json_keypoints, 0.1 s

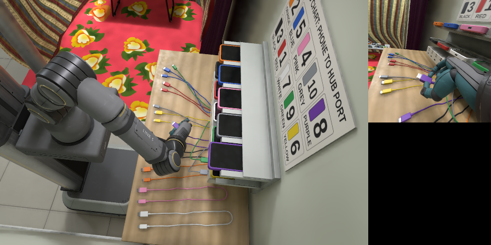R 430 36 104, -27 50 -83, 68 70 20, 6, tips 14 25 91, 15 50 92, 5 37 53. Base. Camera 459 -325 832, -1 46 -89, 99 10 4
{"arm": {"points": [462.5, -23.5, 203.2, 421.5, 26.9, 101.5, 439.3, 45.3, 106.8], "thumb": [14.2, 24.8, 90.7], "index": [15.2, 49.8, 92.3], "middle": [5.4, 37.4, 53.0]}, "base": [0.0, 0.0, 0.000]}

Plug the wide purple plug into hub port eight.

{"arm": {"points": [462.9, -47.9, 200.5, 442.2, 19.5, 102.9, 459.3, 28.7, 107.6], "thumb": [15.2, 36.5, 85.4], "index": [17.1, 37.9, 85.6], "middle": [5.4, 37.4, 52.9]}, "base": [-0.1, 0.0, 0.000]}
